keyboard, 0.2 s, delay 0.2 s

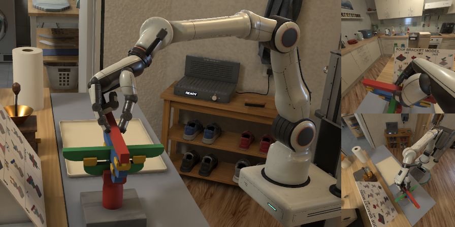R -104 465 1116, 15 80 -59, -97 1 -23, 4, tips 22 49 176, 23 84 178, 10 64 89, -15 60 80, -31 60 72. Base. Camera 709, 3 35 93, 100 -7 0

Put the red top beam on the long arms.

> f5 x3
